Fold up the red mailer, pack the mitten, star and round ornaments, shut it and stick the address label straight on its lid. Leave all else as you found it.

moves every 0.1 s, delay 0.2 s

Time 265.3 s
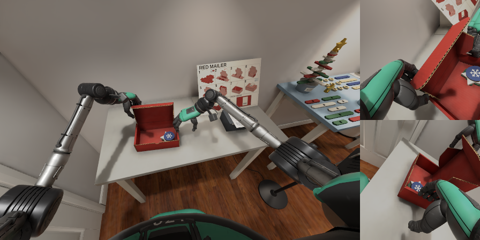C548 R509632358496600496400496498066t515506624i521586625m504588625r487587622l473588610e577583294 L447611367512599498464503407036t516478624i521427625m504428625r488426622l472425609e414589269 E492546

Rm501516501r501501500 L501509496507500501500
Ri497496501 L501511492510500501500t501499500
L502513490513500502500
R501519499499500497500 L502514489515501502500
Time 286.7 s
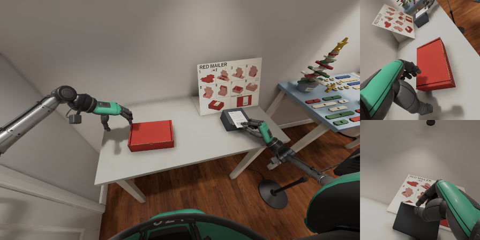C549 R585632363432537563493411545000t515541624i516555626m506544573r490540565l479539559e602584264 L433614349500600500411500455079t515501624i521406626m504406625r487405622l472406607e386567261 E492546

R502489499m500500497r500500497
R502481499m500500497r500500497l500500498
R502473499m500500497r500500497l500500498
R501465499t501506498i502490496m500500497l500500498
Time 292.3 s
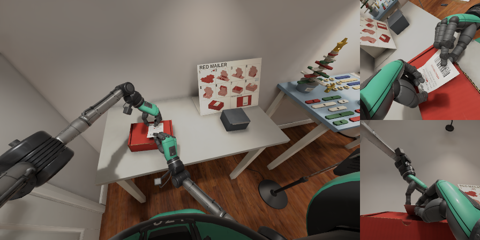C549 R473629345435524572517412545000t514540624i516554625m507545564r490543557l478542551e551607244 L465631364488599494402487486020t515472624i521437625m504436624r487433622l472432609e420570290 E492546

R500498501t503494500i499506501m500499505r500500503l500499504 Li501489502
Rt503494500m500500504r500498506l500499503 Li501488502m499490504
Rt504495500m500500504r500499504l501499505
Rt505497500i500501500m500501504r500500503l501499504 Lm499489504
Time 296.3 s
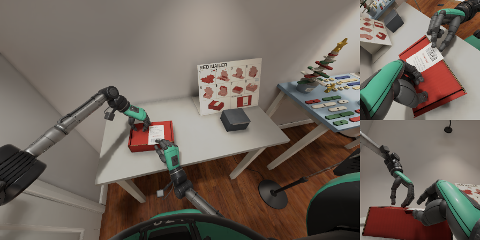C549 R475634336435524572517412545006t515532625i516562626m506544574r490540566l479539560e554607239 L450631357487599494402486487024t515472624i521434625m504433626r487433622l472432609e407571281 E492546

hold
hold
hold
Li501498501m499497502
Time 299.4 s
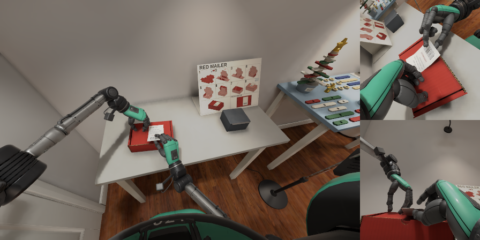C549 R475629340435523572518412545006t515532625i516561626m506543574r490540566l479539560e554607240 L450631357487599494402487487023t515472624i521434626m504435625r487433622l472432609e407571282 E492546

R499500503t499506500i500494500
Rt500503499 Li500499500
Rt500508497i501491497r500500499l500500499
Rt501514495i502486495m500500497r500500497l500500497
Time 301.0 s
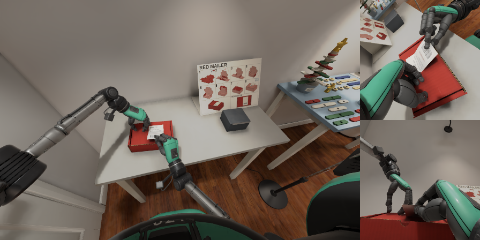C549 R474628342435523572518412544000t515541624i517552626m507544564r490541558l479540552e553607241 L450631357487599494402487487023t515472624i521434625m504434625r487433622l472432609e407571281 E492546

R500494504r500501499 Lm500490504
R500494503r500501499
R499495503
R499495503
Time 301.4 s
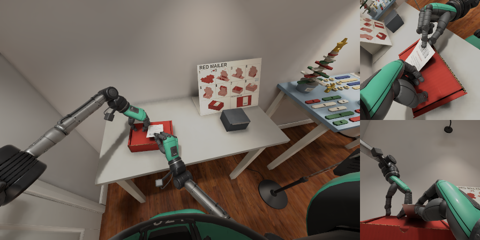C549 R474625343434523572518412544000t515541624i517552626m507545564r490542557l478541552e553607241 L450631357487599494402487487023t515472624i521434625m504434625r487433622l472432609e407571282 E492546

R500495503
R500495503
R500495504
R499495504
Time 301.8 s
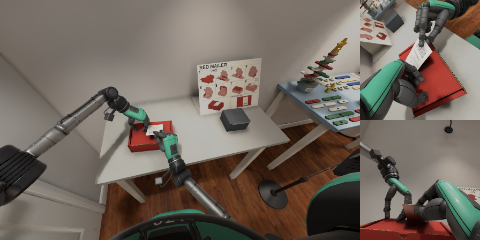C549 R474623344434523572518412544000t515541625i517552626m507545563r490542556l478541551e553607241 L450631357487599494402487487023t515472624i521434625m504434625r487433622l472432609e407571282 E492546

R499495504
R499495503 Lm499489504
R500495504
R500495504
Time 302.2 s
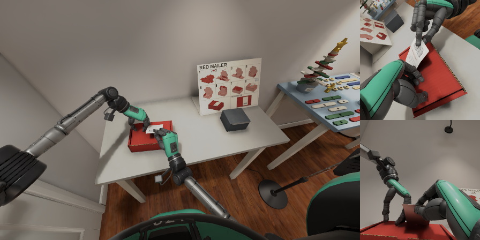C549 R474621345434523572518412545000t515541625i517552626m507545563r490542556l478541551e553607241 L450631357487599494402487487023t515472624i521434625m504434625r487433622l472432609e407571282 E492546

R500495504
R499495503 Lm500489504
R499495503
R499495504
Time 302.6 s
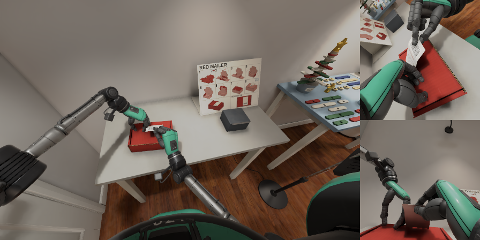C549 R474619346434523572518412545000t515541625i517552626m507545563r490542556l478541551e553607241 L450631357487599494402487487023t515472624i521434625m504434625r487433622l472432609e407571282 E492546

R500495504
R500494504
R500494503
R500495503
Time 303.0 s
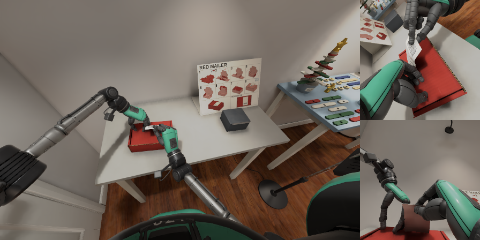C549 R474617347434523572518412545000t515541625i517552626m507545563r490542556l478541551e553607242 L450631357487599494402487487023t515472624i521434625m504434625r487433622l472432609e407571282 E492546

R500496503
R500495504
R499496503
R499498502
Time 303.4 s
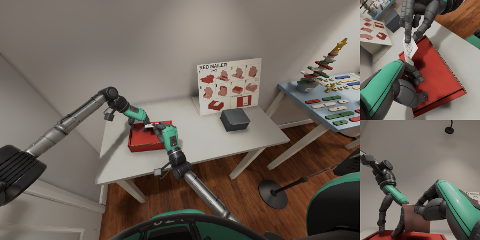C549 R474615348434523572518412545000t515541625i517552626m507545563r490542556l478541551e553607242 L450631357487599494402487487023t515472624i521434625m504434625r487433622l472432609e407571282 E492546

Lm500488504
R500500501
hold
L499503499
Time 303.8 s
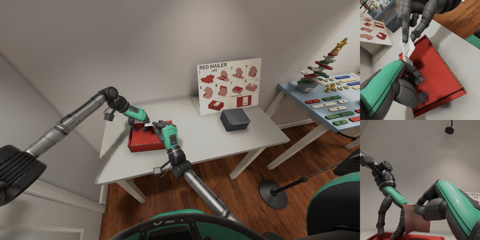C549 R473613349434523572518412545000t515541625i517552626m507545563r490542556l478541551e553607242 L450631357487599494402487487023t515472624i521434625m504434625r487433622l472432609e407571282 E492546

L498499499m499488505
L491494498m499489504
L482490497m499491503
L476486494500497499500m500496501
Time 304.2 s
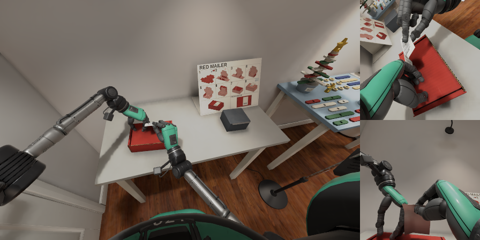C549 R473613349434523572518412545000t515541625i517552626m507545563r490542556l478541551e553607242 L449630357487599494402486487024t515472624i521434625m504431627r487433622l472432609e406571281 E492546

L479483490502491497500m501507497
L482484487504486495500m501510496
L484484486505484495500m500509497
L488487488504488496500
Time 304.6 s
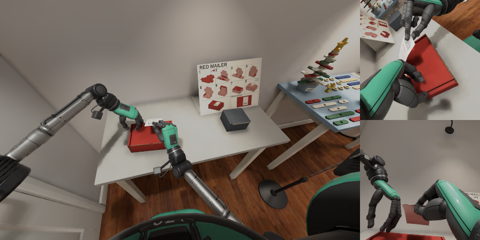C549 R473613349434523572518412545000t515541625i517552626m507545563r490542556l478541551e553607241 L441625354489599494402488482028t515472624i521434625m504425629r487433622l472432609e400570276 E492546

L494493494502494498500
hold
hold
hold
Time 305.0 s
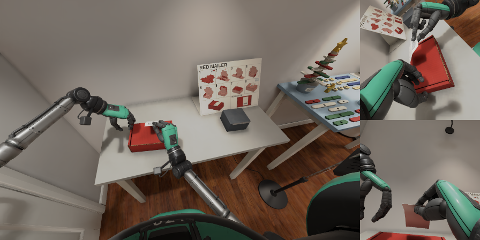C549 R473613349434523572518412545000t515541625i517552626m507545563r490542556l478541551e553607242 L437620350495600499406495466023t515472624i521434625m504434626r487433622l472432609e391570266 E492546

hold
R499508499500500498500 L509499506498506502500
R499516499500500497500 L517497514496512504500
R500518500500499497500 L523496519495515505500
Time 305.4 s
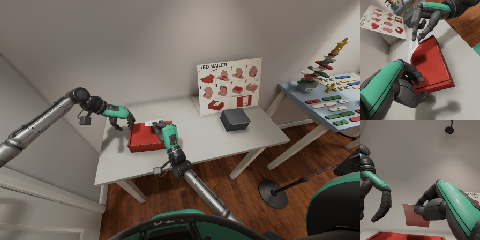C549 R473614349434523572518412545000t515541625i517552626m507545563r490542556l478541551e553607241 L437620350495600498406495465023t515472624i521434625m504434626r487433622l472432609e391570266 E492546

R501515499 L523496519495514505500
R501515496t503508497 L530499515497509503500
R500514493 L537502511
R500514493 L540508507
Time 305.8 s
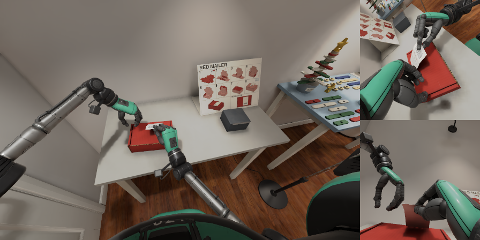C549 R473620348435526571514412545000t515541625i517552626m507545563r490542556l478541551e553607243 L444619356488599493402488484023t515472624i521434625m504434626r487433622l472432609e401568279 E492546

R500514494 L538512505e520503511
R501515495 L529517503
R501514496 L519519503
R500509497 L509518501
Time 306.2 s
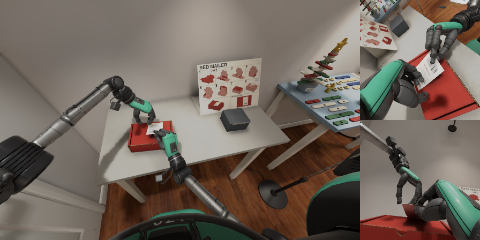C549 R474626346435525571514412545000t515541624i517552626m507545563r490542556l478541551e553607243 L460622360487599493402486487023t515472624i521434625m504434626r487433622l472432609e412569286 E492546

L503515500
L500513500
L499512500
Rt503510497 L499508499
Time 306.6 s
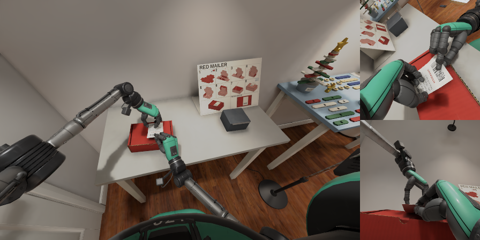C549 R474630345435525571515412545000t515541624i517552626m507545563r490542556l478541551e553607244 L465629360487599493402486487023t515472624i521434625m504434626r487433622l472432609e416571287 E492546

hold
Rt504512496i502490496 Li500497501m500497501
Rt503514495i502488495 Li500496501
R500499501t503511496i502490496 Li500495501
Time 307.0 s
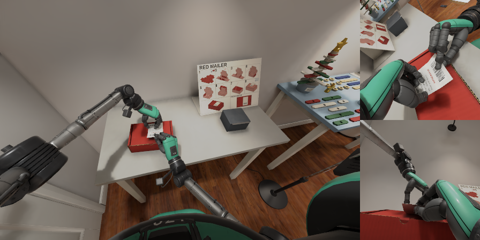C549 R473630345435526571514412545000t515541625i517552626m507545563r490542556l478541551e552607244 L465631361488599494402487487021t515472624i521437625m504436625r487433622l472432609e417571287 E492546

R500499502t501504499i501497499 Lm501496501
R500498504t500499500i500501500
R500497504t499498500i499501500 Li500495502m500496502
R500497503t500498500i499502500 Li500494502m500496502
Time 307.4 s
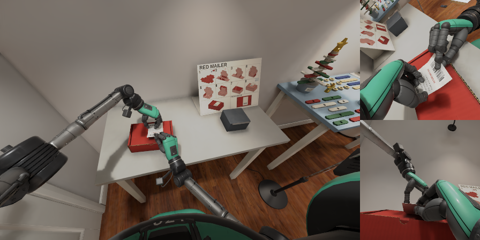C549 R474630345435526571514412545000t516541624i517552626m507545563r490542556l478541551e552607244 L465631361488599494402488486021t515472624i521436624m504435624r487433622l472432609e417571287 E492546

R500497502t500498500
R500497502t501496500i500506500m500500502r500499501l500499501 Lm500495502
Rt501492499i499508500m500499505r500499504l500499504 Li500493501
R500499501t501493499m500500505l500499503 Li500493502m500495503
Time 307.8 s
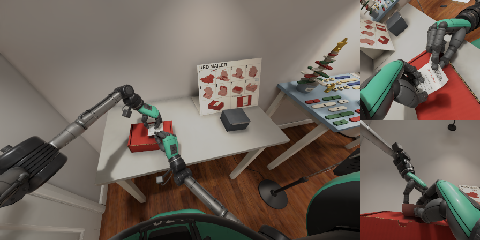C549 R474629346435525571514412545000t514537625i516554626m507545563r490542556l478541551e552607245 L465631361488599494402488486022t515472624i521436625m504435624r487433622l472432609e417571287 E492546

Rt501495499m500499506r500499507l501498504
Rt502498499m500499505l501498503
Rr500499504l501499503 Li500493501
Rt502501500m499500502r500500502 Lm499495503
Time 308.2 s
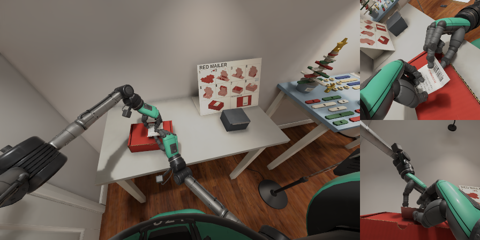C549 R474628347435525571514412545010t514528624i515562626m507544569r490541561l478540555e553607245 L465631361488599494402487487022t515472624i521435626m504435625r487433622l472432609e416571287 E492546

Rt502502500m499500502l500500502
R499500502t502503500 L499503499i500493501
Rt502504500m500500501 L499500497
R499500502 L500499492m500494502
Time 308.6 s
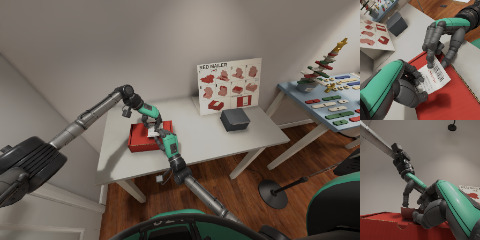C549 R474628347435525571514412545010t514528624i515562626m506543573r490540566l479539558e553607245 L465631361488599494402488487023t515472624i521434626m504435625r487433622l472432609e416572287 E492546

Rt502503500l500501500 L500501487499500501500i500499500
Rt502502500 L500505488i500504499
Rt502502500 L499509493i500506499
L498510498m500497501
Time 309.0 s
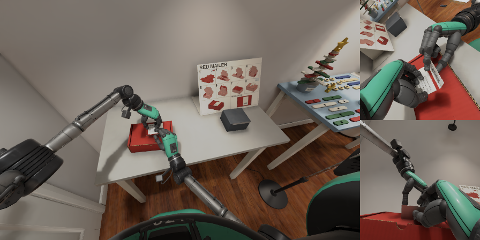C549 R473628347435526571514412545007t515531624i515562626m506543574r490540566l478539559e552607245 L465630358487599494402487486027t515472624i521428626m504432626r487433622l472432609e414572285 E492546

L498510499m500497502
L497510498
Rt500503500 Li500501500
hold
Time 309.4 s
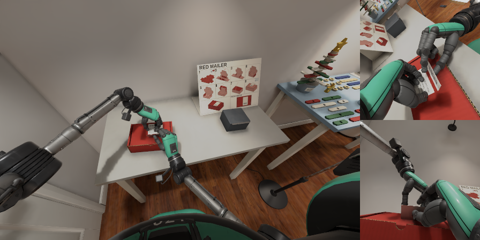C549 R473628347435525571515412545007t516530624i515562626m506543574r490540566l478539559e552607245 L466631357488599494402487486023t515472624i521434625m504434625r487433622l472432609e413573285 E492546

Lm501495503
hold
R500501498t500502500 L496510498m501494503
R501501494 L496511498
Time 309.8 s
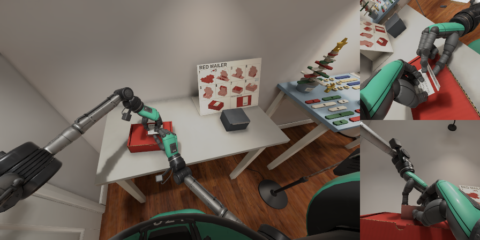C549 R473628347435525571515412545006t516532625i515562626m506543574r490540566l478539559e552607245 L466631357488599494402488486023t515472624i521434625m504435625r487433622l472432609e413573284 E492546

R502501489t499501499
R502501486
R501499490 Lm500493504
Rt503507498 Li500499501
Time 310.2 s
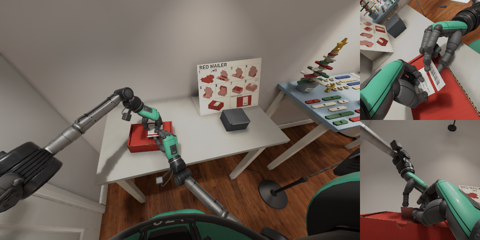C549 R474628345435526571514412545009t515529626i515562626m506543574r490540566l478539559e553607244 L466631357489599494402488486022t515472624i521434625m504435624r487433622l472432609e414573284 E492546

Rt504508498 Lm499492504
Rt505508498 Li500498501
Rt505508498 Li500497501m498491504
R501499496t506508498
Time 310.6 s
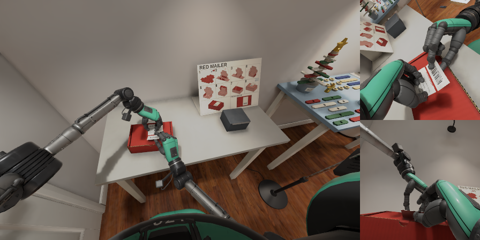C549 R474628343435525572514412545010t512528625i515562626m506543574r490540566l478539559e553607242 L466631357489599494402488487021t515472624i521436625m505436624r487433622l472432609e414573284 E492546

R501499494t506508498 Li500496501m498490505
R501499493
R501498492t507509498
R501498491 Li500496501m499489505
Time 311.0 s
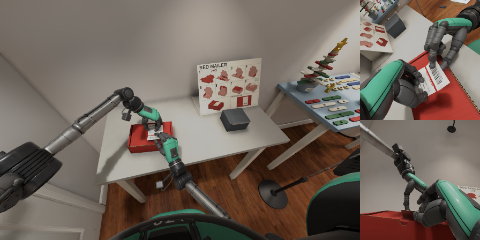C549 R474629342435526572514412545009t513529625i515562626m506543574r490540566l478539559e554607241 L466631357489599494402488487021t515472624i521436625m504436624r487433622l472432609e414573284 E492546

R501497490t507508498 Li500495501
R500497490t506506499 Lm499488505
R501500494t498497501
R500501497
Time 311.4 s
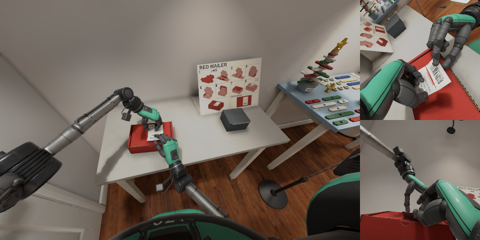C549 R474628339435525571514412544002t518536623i515562626m506543574r490540566l478539559e555607239 L466631357489599494402488487022t515472624i521435625m504435625r487433622l472432609e413573284 E492546

Rt497496501 Li501496501
Lm500488505
hold
hold
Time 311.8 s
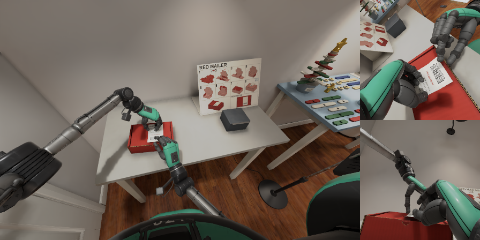C548 R475628337435525571514412545005t516533624i515562626m506543574r490540566l478539559e555607237 L466631357488599495402488487023t515472624i521434625m504435625r487433622l472432609e413573285 E492546

hold
hold
R500501502 Lm499487505
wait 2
R501502490 L497506499
R502505479499500499500 L496501500
R502513477495498495500 L496500508i500497500
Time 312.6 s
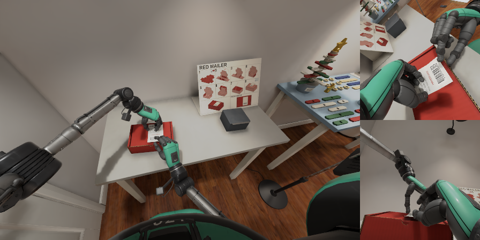C548 R475628337435525571514412545006t515532624i515562626m506543574r490540566l478539559e555607237 L466631357488599495402488486023t515472624i521434626m504434625r487433622l472432609e413573285 E492546

R501520484491495490500 L496500517i500502499
R500525492488494488500 L497503516i500503499
R499526500488494488500 L498507508m500494501
R498520508491496491500 L498509502m500496501
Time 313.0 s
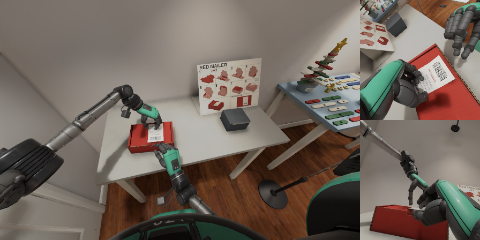C548 R475633328435534567507414551006t515532624i515562626m506543574r490540566l478539559e559605230 L465629360488599494402487487027t515472624i521431626m504429628r487433622l472432609e416572287 E492546

R498512514 L498511501m499496501
R498505512 L497510501m499496501
R499502507 Lm499496502
Lm499496503
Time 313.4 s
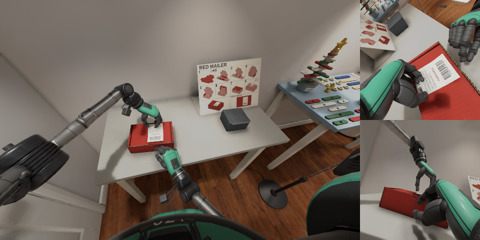C548 R475641330436550559494421561006t515532624i515562626m506543574r490540566l478539559e560606232 L465630362488599494402488487025t515472624i521433625m505431626r487433622l472432609e418571288 E492546

Lm498497503
hold
hold
Lm499497503
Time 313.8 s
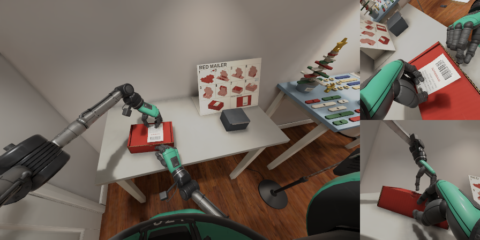C548 R475642331436550559494421561006t515532624i515562626m506543574r490540566l478539559e560606233 L465630362488599494402488487024t515472624i521433625m504432625r487433622l472432609e418571288 E492546

R499500500
hold
hold
hold
L496508496m500496503
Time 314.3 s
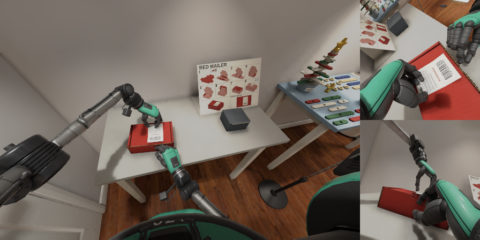C549 R474642331436550559494421561006t515532624i515562626m506543574r490540566l478539559e560606233 L465630362488599494402488487024t515472624i521433625m503434625r487433622l472432609e418571288 E492546

L497507490
L498507483
L499507480
R500500500500499500500 L500507479
L501506480m501493503
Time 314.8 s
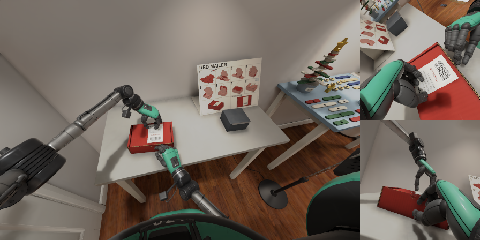C549 R474642331436550559494421561006t515532624i515562626m506543574r490540566l478539559e560606232 L465631359488599494402487486023t515472624i521433625m503435625r487433622l472432609e415572285 E492546

L502506480i499501500
L501506481
L501506480m501492503
L501506480
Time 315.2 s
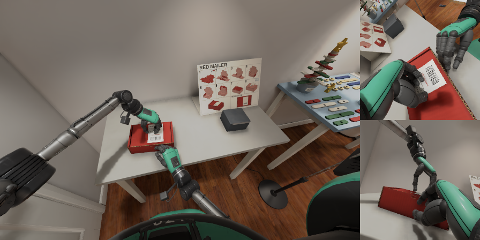C549 R475642331436550558493421561006t515532624i515562626m506543574r490540566l478539559e560606233 L465631352487599495402487486022t515472624i521434625m504436625r487433622l472432609e410575281 E492546

L501506480i500499500m500491503
L502506480
L501506483i501499500
Lm500491503
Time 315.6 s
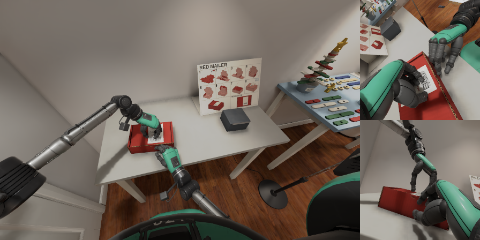C549 R475642331436550558493421561006t515532624i515562626m506543574r490540566l478539559e560606233 L466631345487599495402487486022t515472624i520435625m504435625r487433622l472432609e406576276 E492546

L499506495
hold
Lm501492504
hold
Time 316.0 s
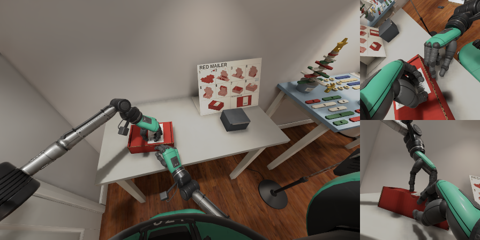C549 R475642331436550558493421561006t515532624i515562626m506543574r490540566l478539559e560606233 L467631342487599495402487486023t515472624i521434625m504434625r487433622l472432609e404577274 E492546

hold
L499506497501501501500
L499506496508501502500m500491504
L496506496510501503500
L490505497506501502500
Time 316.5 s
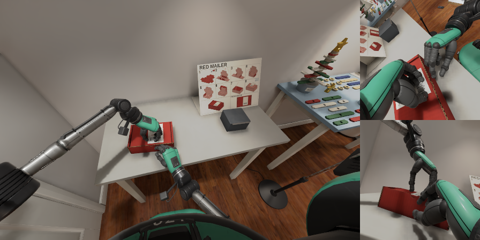C549 R475642331436550558493421561006t515532624i515562626m506543574r490540566l478539559e560606233 L467631342487599496402487486023t515472624i521434625m504434625r487433622l472432609e403577274 E492546

L486506498502500501500
L483506498
L484507501m499499501
L487507506499500502500m499503500
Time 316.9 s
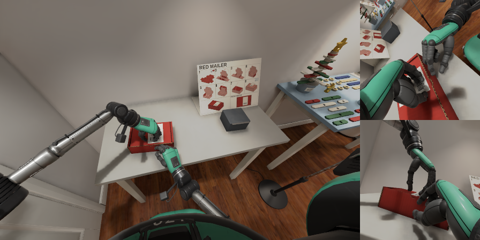C548 R474642331436550558493421561006t515532624i515562626m506543574r490540566l478539559e560606234 L464631342487599507402488485027t515472624i521434625m505427627r487433622l472432609e399577270 E492546

L490506513498500502500m499505500
L493504521496500502500m500504500
L494503527495499501500m500503501
L495502529495499501500
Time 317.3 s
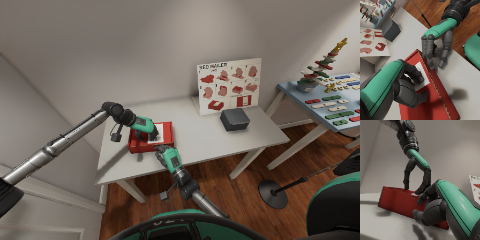C549 R475642331436550558493421561006t515532624i515562626m506543574r490540566l478539559e560606233 L461631344487599507402488486025t515472624i521434625m504430626r487433622l472432609e399577270 E492546

L495502529495500500500
L495502529495500500500
L496503525i499499501m499496501
L498504518498500501500
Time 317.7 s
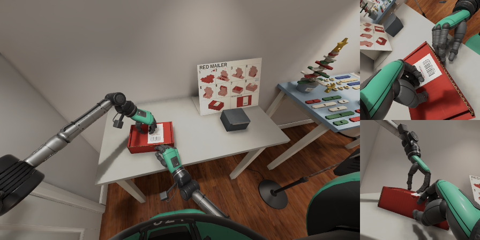C549 R475642331436550558493421561006t515532624i515562626m506543574r490540566l478539559e560606233 L459631354487599500402487486022t515472624i522435625m504436626r487433622l472432609e407575279 E492546

L505504511m499494502
L515504506m499493502
L524504504i500496501
L528504503i500495501m500492502
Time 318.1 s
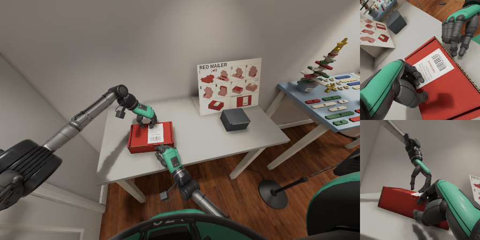C549 R475642331436550558493421561006t515532624i515562626m506543574r490540566l478539559e560606233 L459631362487599496402487487020t515472624i521437625m504437625r487433622l472432609e414572286 E492546

L524504501i500494501m500491502
L515504496i501493502m500491503
L508505489501500500500i501492502m500491503
L504505481502500500500m500492503
